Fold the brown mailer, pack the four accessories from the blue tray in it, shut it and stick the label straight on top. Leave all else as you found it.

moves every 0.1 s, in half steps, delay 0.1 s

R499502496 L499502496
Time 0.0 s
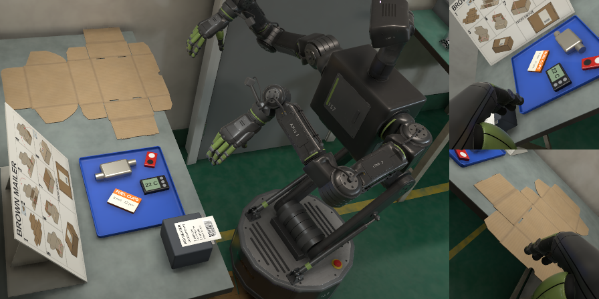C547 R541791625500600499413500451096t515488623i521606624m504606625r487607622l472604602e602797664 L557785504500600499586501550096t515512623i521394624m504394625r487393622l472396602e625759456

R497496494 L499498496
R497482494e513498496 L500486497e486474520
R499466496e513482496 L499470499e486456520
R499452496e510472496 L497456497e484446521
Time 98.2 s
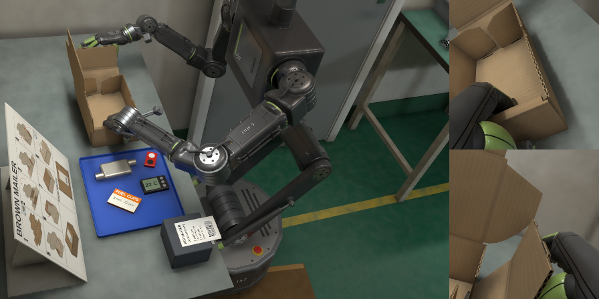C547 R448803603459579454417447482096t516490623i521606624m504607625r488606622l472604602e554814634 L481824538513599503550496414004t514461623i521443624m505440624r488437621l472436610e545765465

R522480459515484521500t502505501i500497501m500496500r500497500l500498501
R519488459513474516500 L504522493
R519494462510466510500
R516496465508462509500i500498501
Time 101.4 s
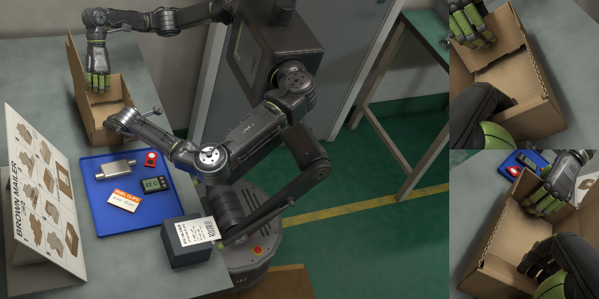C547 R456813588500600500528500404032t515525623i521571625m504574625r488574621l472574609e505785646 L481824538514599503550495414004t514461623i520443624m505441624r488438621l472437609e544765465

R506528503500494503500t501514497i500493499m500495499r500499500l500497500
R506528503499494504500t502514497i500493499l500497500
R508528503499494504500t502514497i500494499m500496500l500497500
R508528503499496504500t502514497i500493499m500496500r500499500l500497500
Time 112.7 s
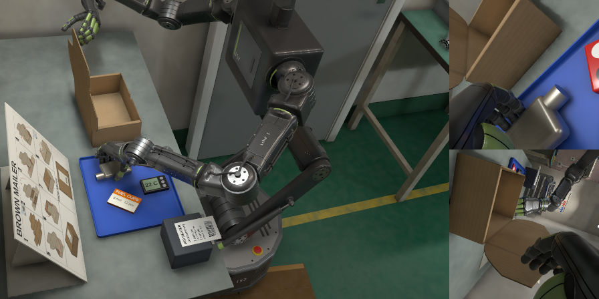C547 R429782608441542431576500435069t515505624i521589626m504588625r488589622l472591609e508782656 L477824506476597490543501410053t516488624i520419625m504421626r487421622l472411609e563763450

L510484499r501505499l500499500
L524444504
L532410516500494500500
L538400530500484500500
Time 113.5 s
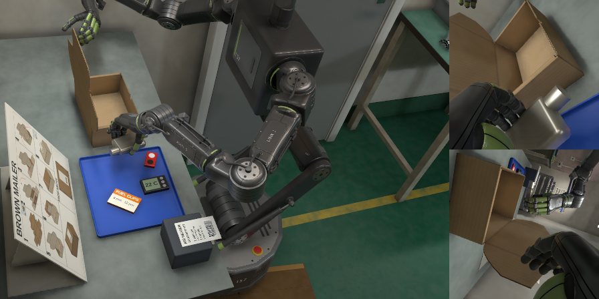C547 R430781608441542431576500435069t515505624i521589626m504588625r488589622l472591609e508782656 L484799519478596485556500417053t516488624i521420625m503421626r488422621l472412610e560752448

L461484594501492499500
L458490597501494499500
L459496599
L459500599
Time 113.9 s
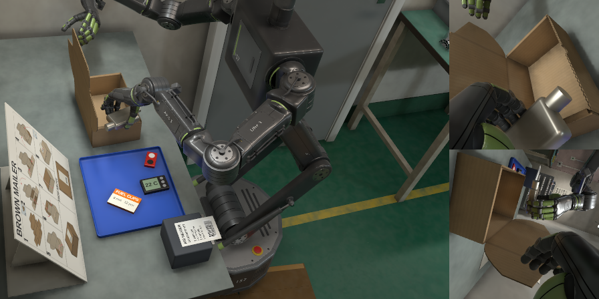C547 R429782608441542431576500435069t515505624i521589626m504588625r488589622l472591609e508782656 L475795539480597484562500422053t515488624i521420626m504421626r488422621l472412610e542752462

L459506596
L458514594e421498631
L462528587e434502629
L468544576
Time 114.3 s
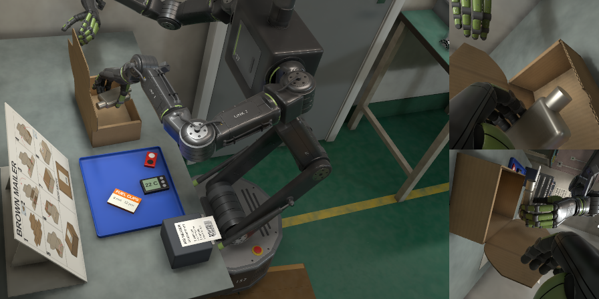C547 R429781608441542431576500435069t515505624i521589626m504588625r488589622l472591609e508782656 L465797560481597484562499422053t515488624i521420626m504421626r488422621l472412610e530753481

L478568555
L486584531
R504500496 L496592510
L501584499
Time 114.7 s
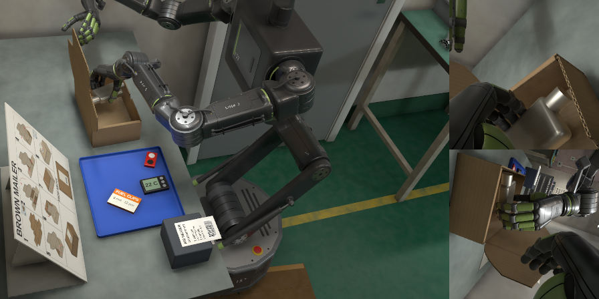C547 R429782608441542431576500435069t515505624i521589626m504588625r488589622l472591609e508782656 L460812571481597484562499422053t515488624i521420626m504421626r488422621l472412610e528761491

L503566494
L503542497
L503522497
L504510496
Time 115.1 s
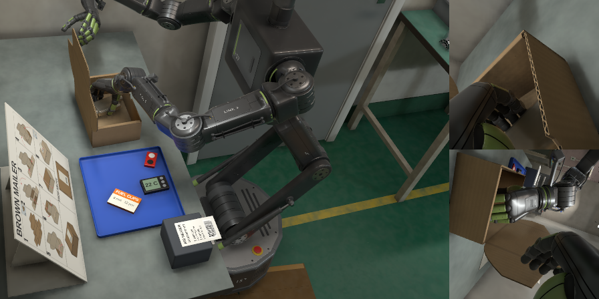C547 R429782608441542431576500435069t515505624i521589626m504588625r488589622l472591609e508782655 L459824571480597484562500421053t515489624i521420626m504421626r488422621l472412610e529767493

hold
hold
Lt498484498i500505499m501508498r500503500
L504506496t499495500i500502500m500503500r500501500
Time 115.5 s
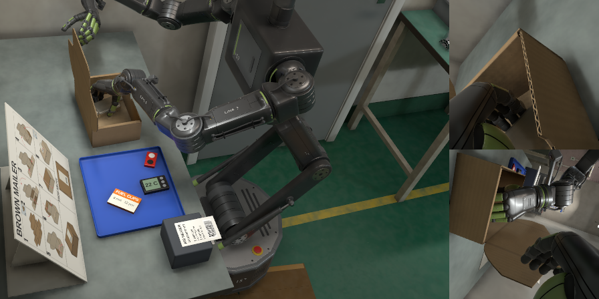C547 R429782608441542431576500435069t515505624i521589626m504588625r488589622l472591609e508782656 L460824571480597485562500421053t515489624i521420626m504421626r488422621l472412610e529767493

Lt500501500i500499500m500499500r500499500
Lt500503500i500497500m500497500r500497500l500497499
Lt500504500i500494500m500495500r500495500l500495498
Lt500506500i500491500m500491500r500491500l500494498
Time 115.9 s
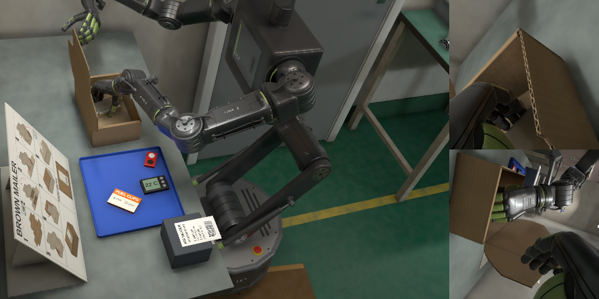C547 R429782608441542431576500435069t515505624i521589626m504588625r488589622l472591609e508782655 L460824571480597485562500421058t515492624i521419625m504418626r487418622l472410609e529767493

Lt500503500i500490500m500493500r500493500l500498499
Li501491500l500501500
L503500497t500499500i501494500m500500499l500503501
L504472496e478476541
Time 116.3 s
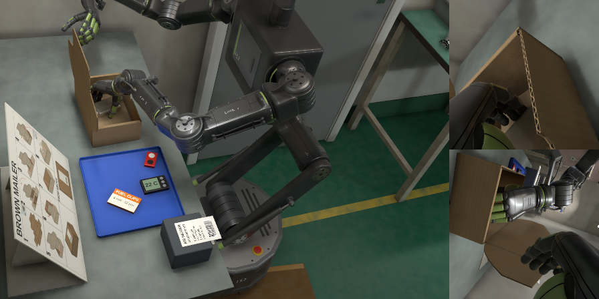C547 R429782608441542431576500435069t515505624i521589626m504588625r488589622l472591609e508782655 L460824571480597484562500421069t515495624i521410625m504412626r487412622l473409608e529767493

L506440494i500499500e476460532
L511414492i500503500e474448525
L519406485i500504500
L524416465500502500500
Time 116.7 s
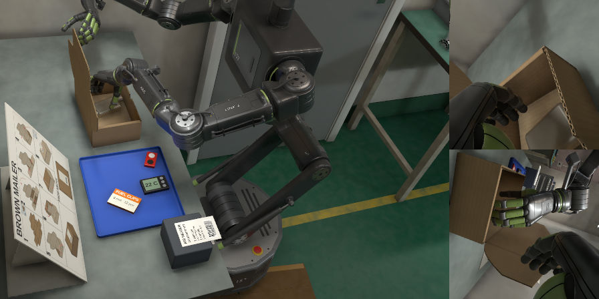C547 R429782608441542431576500435069t515505624i521589626m504588625r488589622l472591609e508782655 L461808570480597484562500421068t515494625i521411625m504412625r487412622l473410609e528758488

L534438444501506499500
L543464421500510497500
L550484406501512496500
L553492397501514496500
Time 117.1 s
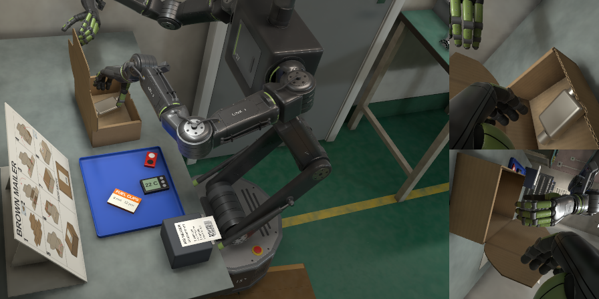C547 R429782608441542431576500435069t515505624i521589626m504588625r488589622l472591609e508782655 L469798558479597485558500418067t515494625i521412625m504412625r487412622l473410609e532754477

L553494397503514497500e536486448
L553494397503514497500
L552494396501514496500
L548496394501518496500
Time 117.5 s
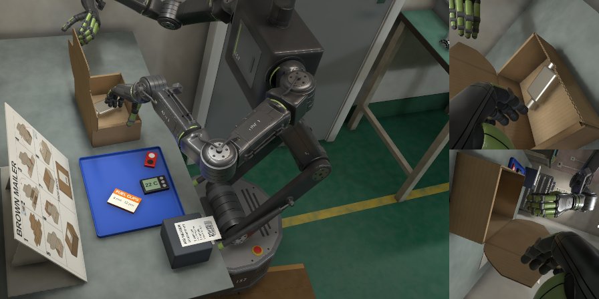C547 R429782608441542431576500435069t515505624i521589626m504588625r488589622l472591609e508782655 L480796537480597489549500413067t515494625i521412625m504412625r487412622l473410609e547752458

L541498393501522499500t500505500i500495500m500495501r500495500l500495498
L528506389500534500500
L514512386500548500500m500496500
L504514381500554500500l500499500
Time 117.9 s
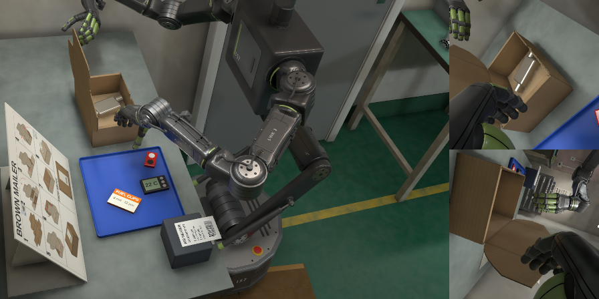C547 R430781608441542431576500435069t515505624i521589626m504588625r488589622l472591609e508782655 L488795514478597493530500404075t515498625i521408626m504408626r487407622l472406607e564751445

L500514383500558503500
L500514383499558504500
L500514385499556504500e455492519
L501514407500548503500
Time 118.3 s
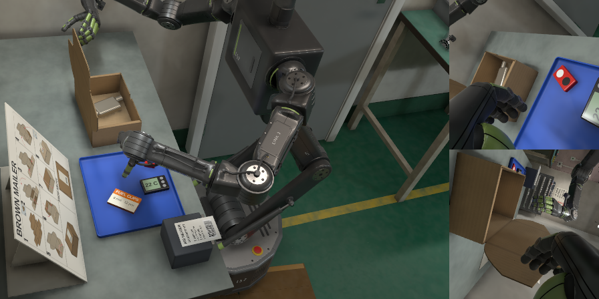C547 R429782608441542431576500435069t515505624i521589626m504588625r488589622l472591609e508782655 L489797487475597505483500401077t515499625i521407626m504408625r487407622l472406607e568753444

L499510434499534501500
L500508463497518500500
L500506486499506499500
hold
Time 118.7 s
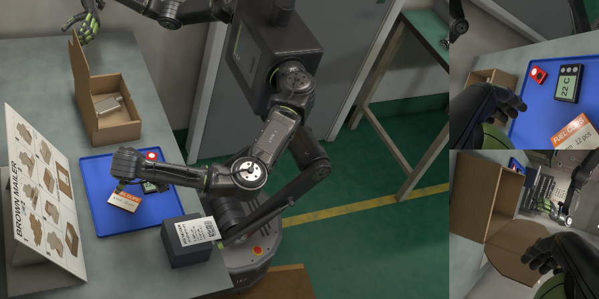C547 R429782608441542431576500435069t515505624i521589626m504588625r488589622l472591609e508782656 L489798479475596509467500406077t515499625i521407626m504408625r487407622l472406607e564752446

hold
hold
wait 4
L501542499
L503578500
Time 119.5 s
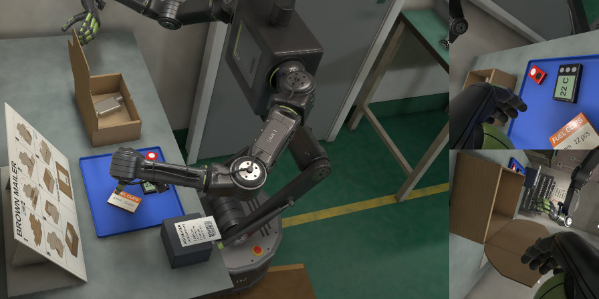C547 R429782608441542431576500435069t515505624i521589626m504588625r488589622l472591609e508782656 L489801479476597508467500405077t515499625i521407626m504408625r487407622l472406607e564754446

L506590500
L504580499e481524518
L504568499e477516517
L501556499
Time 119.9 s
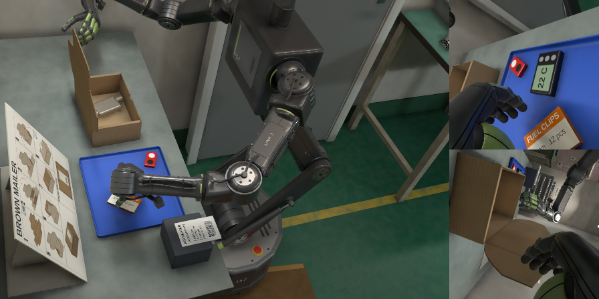C547 R429782608441542431576500435069t515505624i521589626m504588625r488589622l472591609e508782656 L489818479476597509467500405077t515499625i521407626m504408625r487407622l472406607e563760449

L501542499
L500532497
L500518497
Li500501500
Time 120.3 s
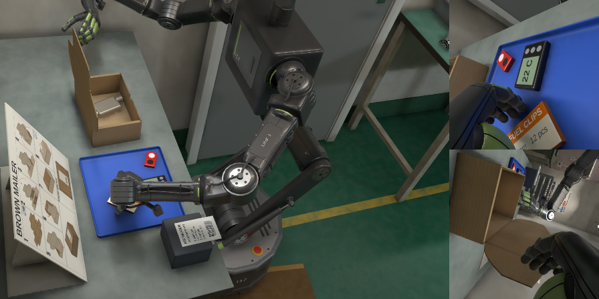C547 R429781608441542431576500435069t515505624i521589626m504588625r488589622l472591609e508782656 L489824479476597509467501406077t515499625i521407625m504408625r487407622l472406607e563763450

hold
Lt500496500i500505500m500505500r500505500l500504502
Li500506500
Lt500496500m500505500r500505500
Lt500496500i500507500m500505500r500505500l500506501
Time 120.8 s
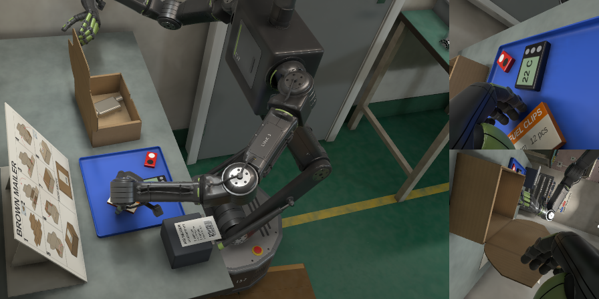C547 R429782608441542431576500435069t515505624i521589626m504588625r488589622l472591609e508782655 L489824479476597509467501406072t515497624i521408625m504412625r487412621l472409609e562763450

Lt500495500m500505500r500505500
Li500507500m500505500r500505500l500505500
Lt500495500i500507501m500505500r500505500l500504500
Lt500495500i500507501m500505500r500505500l500504500
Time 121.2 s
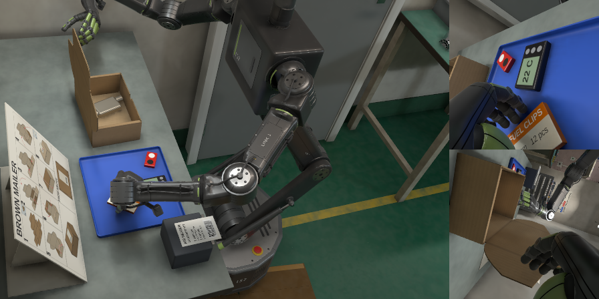C547 R429782608441542431576500435069t515505624i521589626m504588625r488589622l472591609e508782655 L489824479476597509467501406065t515494624i521410625m504418625r487418622l472416609e562763450

Lt500495500m500505500r500505500l500504500
Lt500495500m500505500r500505500l500504500
Lt500495500i500505500m500505500r500505500l500504500
Lt501500500m501500500r500505500l500504500
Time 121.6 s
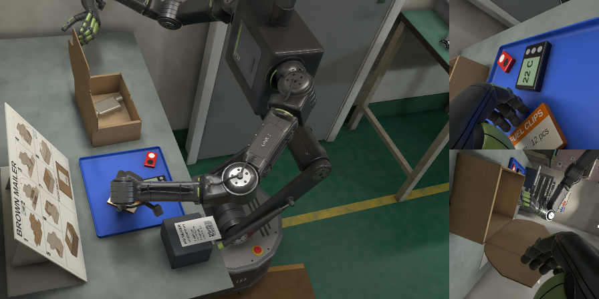C547 R429782608441542431576500435069t515505624i521589626m504588625r488589622l472591609e508782655 L489824480476597509467501406058t515489624i521411625m504422626r487424622l472421609e562763450

Lt500497500i500502500m500501500r500498500l500499500
Lt501491499i500505500m500503499r500497500
Lt501485499i500508501m500505499
hold
Lt500486498i500511500m500508498r500501500l500501500
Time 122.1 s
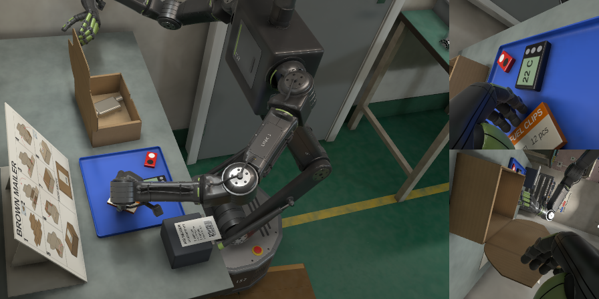C547 R429782608441542431576500435069t515505624i521589626m504588625r488589622l472591609e508782655 L489824479476597509467501406055t515486624i521411625m504421626r487423622l472421609e562763450

Lt500488499
Lm501511498r500502500
Lt499488499i500506500l500501500
hold
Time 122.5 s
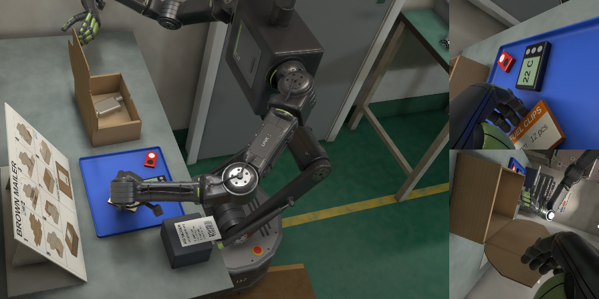C547 R429782608441542431576500435069t515505624i521589626m504588625r488589622l472591609e508782655 L489824479476597509467501406051t516484624i521417625m504421626r487424622l472422609e562763450

L501502496t499488498i500503500m500512498
L500466503497494500500
L501426516499486501500
L500410540500470500500t499486498i500505500m501512497r500503500l500503500
L502420562501454499500t498488498i500506500m501513497l500504500e511462483
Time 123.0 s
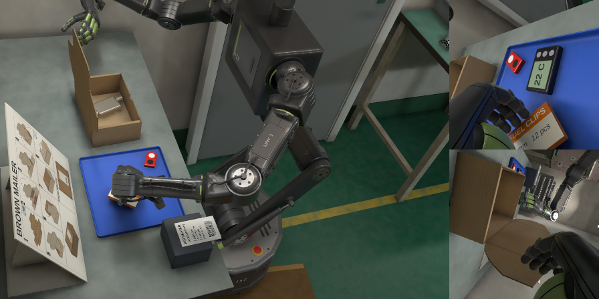C547 R429782608441542431576500435069t515505624i521589626m504588625r488589622l472591609e508782656 L489814482475597506475499403047t516482624i521419625m503422626r487425622l472422609e567759446

L498430578501444499500e503462489
L496440585501442499500e484466498
L486456592503452500500t499487498i500500499m501514496r500501500e459474512
L478472595501466501500
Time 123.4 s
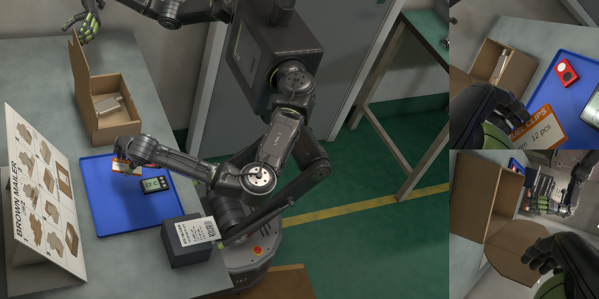C547 R429782608441542431576500435069t515505624i521589626m504588625r488589622l472591609e508782655 L487799499475597495515499401044t515482624i521424625m504422627r487427622l472426609e570752443

L469488600501476501500
L465496601503484500500
L462500601503486500500t499489498i500502500
L462500601500486500500
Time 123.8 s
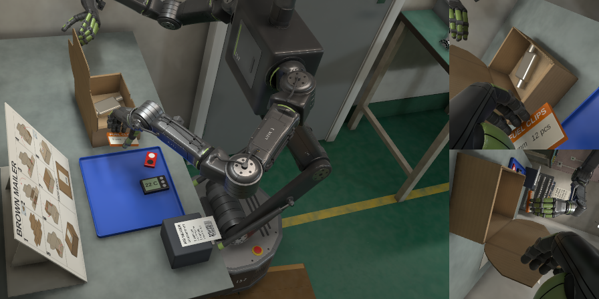C547 R429782608441542431576500435069t515505624i521589626m504588625r488589622l472591609e508782655 L480796521476597492531500405045t515482624i521423624m504422627r488428622l472426609e556752451

L464506600500488500500e390492594
L465514596500490500500e397496601
L467532586501494501500t499487498e411508601
L472554572501496501500
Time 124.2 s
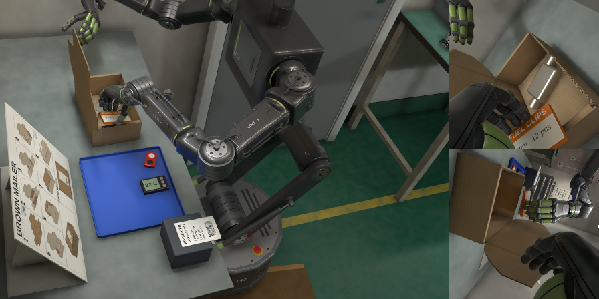C547 R429782608441542431576500435069t515505624i521589626m504588625r488589622l472591609e508782656 L472798540477597490538499408045t515483624i521424625m504422627r488428622l472426609e544752461

L483576545
L491590523
L500592506
L501578499
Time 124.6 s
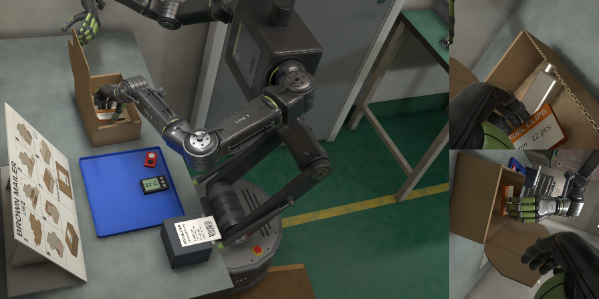C547 R429782608441542431576500435069t515505624i521589626m504588625r488589622l472591609e508782656 L467815552477597489540500408045t515483624i521424625m504422627r488428622l472426609e537762472

L503554497
L503534497
Lm500511496
L503518494
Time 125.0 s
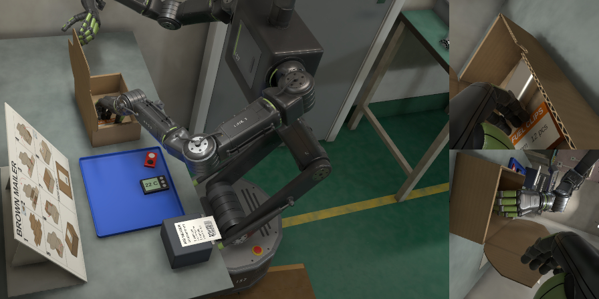C547 R430781608441542431576500435069t515505624i521589626m504588625r488589622l472591609e508782656 L467823552475596490540501408045t515484624i520424624m504423626r488428622l472426609e538765473

Li501500501m501512497
L503516494
L501500499500500500500
hold
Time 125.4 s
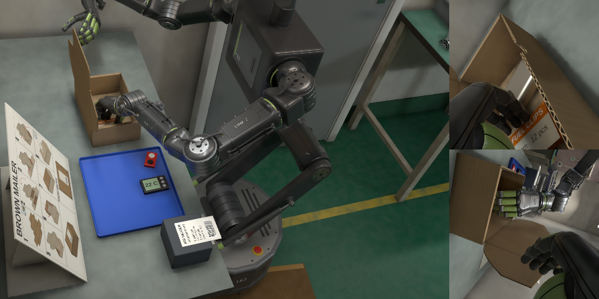C547 R430782608441542431576500435069t515505624i521589626m504588625r488589622l472591609e508782655 L467823552475596491540502408045t514484624i520425624m504423626r488428622l472426609e538766473

Lt500486498i500505499m500508498r500502500l500502500
Lt502489499i499511499r500503500l500503500
hold
L504498499500500500500i500512499m500501501r500502500l500502500
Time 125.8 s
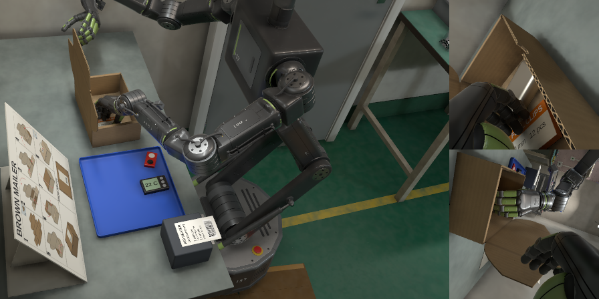C547 R429782608441542431576500435069t515505624i521589626m504588625r488589622l472591609e508782655 L467823552475596491540502408036t513478624i521420625m504434623r488430622l472428609e538766473

Lm500502500r500502500l500502500
hold
Lt502488498i499513498m500503500r500502500l500502500
Lt502491499i499509499m500501500r500501500
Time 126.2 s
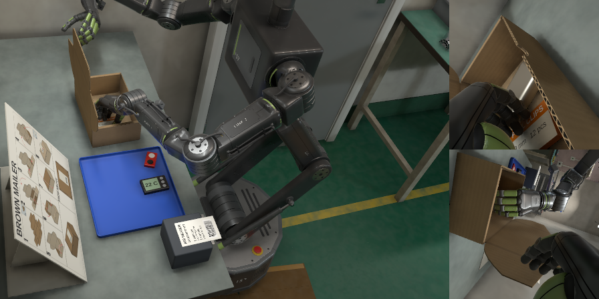C547 R429782608441542431576500435069t515505624i521589626m504588625r488589622l472591609e508782656 L467822552475596491540502408035t513478624i522420626m504436624r488432621l472430609e538766473

Lt501497500i500503500m500499500r500499500l500499500
Lt500501500i500499500m500497500r500498500l500498500
Lt500503500i500497500m500495500r500495500l500495500
Lt500506500i500495500m500494501r500494500l500494500
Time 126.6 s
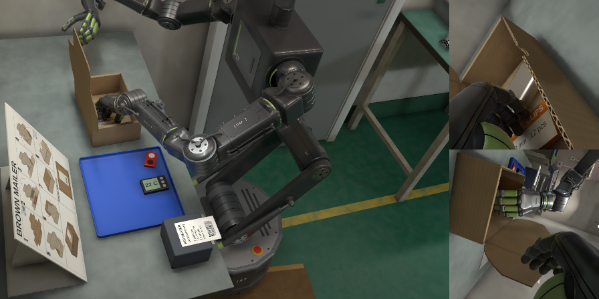C547 R429782608441542431576500435069t515505624i521589626m504588625r488589622l472591609e508782656 L467822552475596491540502408036t514478625i522420626m504436624r488432621l472430609e538766473

Lt501515500i500486500m500480501r500486501l500484500
Lt501513500i500491500r500486500l501486500
Li499499499m500486500r500487500
hold
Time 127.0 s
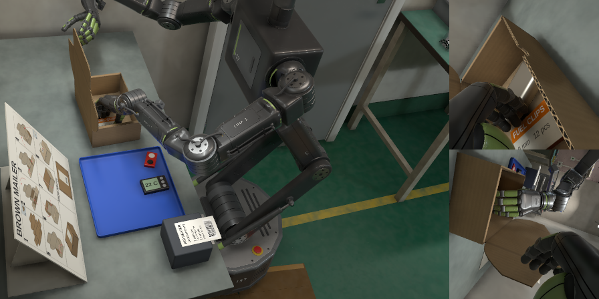C547 R429782608441542431576500435069t515505624i521589626m504588625r488589622l472591609e508782656 L467822552475596491540502408064t514492625i522408626m504417625r488417622l472414610e538765473

Li499504500l500498500
L503500497i500501500m500498501
L503484494497500497500
L504462490m500498501
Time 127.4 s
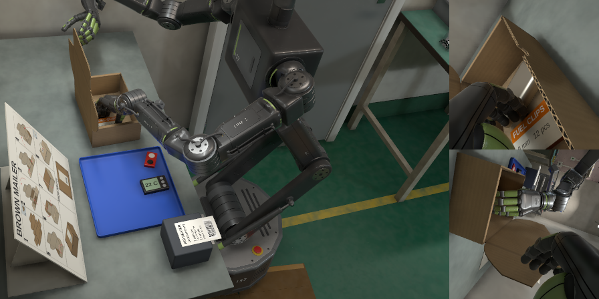C547 R429782608441542431576500435069t515505624i521589626m504588625r488589622l472591609e508782656 L467822552475596491540502408065t514494625i521413625m504414625r487412622l472411609e538765473

L510436487
L516420485
L523418475m500501499
L530430459500500497500
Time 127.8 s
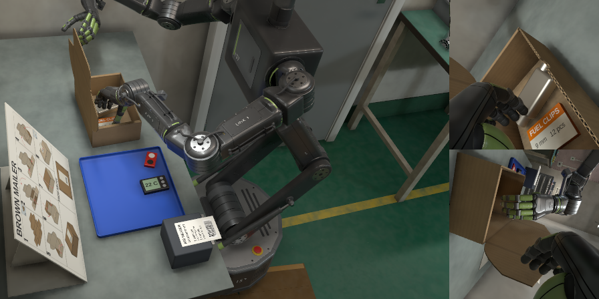C547 R429782608441542431576500435069t515505624i521589626m504588625r488589622l472591609e508782656 L469807550476596490540500408066t514494625i521413625m504412626r487412622l472411609e539757467

L540454438501498496500
L549474421503496494500e520474469
L555486413
L556488411501498496500
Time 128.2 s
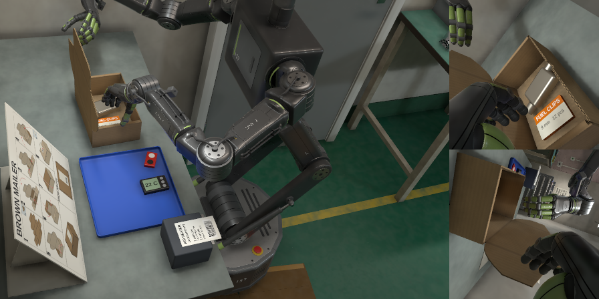C547 R429782608441542431576500435069t515505624i521589626m504588625r488589622l472591609e508782655 L478797537478597490542500409066t514494625i521413625m504413625r487412622l472411609e551752454

L559494411501498496500
L560498413i500501500r500501500
L564506417500502500500t501499500
L567512417499504501500
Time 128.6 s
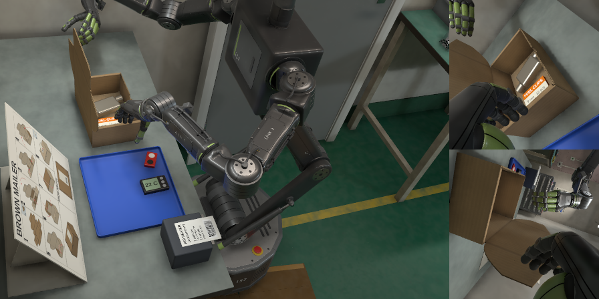C547 R429782608441542431576500435069t515505624i521589626m504588625r488589622l472591609e508782655 L490795521480597491543500410066t514494625i521413625m504413625r487412622l472411609e564751445

L569516419499504501500
L566516421500504503500e555484482
L554514435500504503500
L539510451499504501500
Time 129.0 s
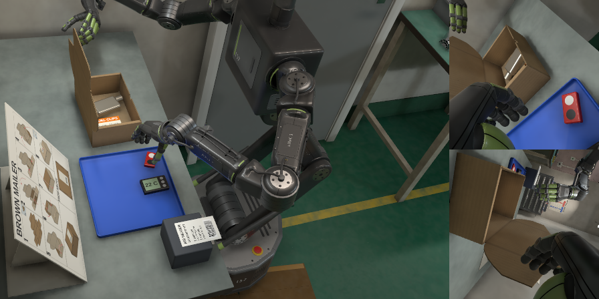C547 R429781608441542431576500435069t515505624i521589626m504588625r488589622l472591609e508782655 L506798503477597490540501408064t515493624i521414625m504413625r488413622l472411609e590748437

L521506473
L509504489
hold
hold
